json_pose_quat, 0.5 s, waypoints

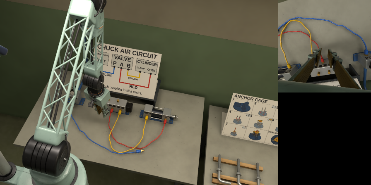R 551 -12 120, 13 -4 -99, 29 96 0, 30. Base. Camera -400 -435 1563, 62 13 -77, 27 -96 5
{"arm": {"position": [0.551, -0.012, 0.120], "rotation": [0.069, 0.147, 0.987, -0.011], "gripper": 0.030}, "base": [0.000, 0.000, 0.000]}

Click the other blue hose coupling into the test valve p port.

{"base": [-0.002, 0.028, -0.249]}
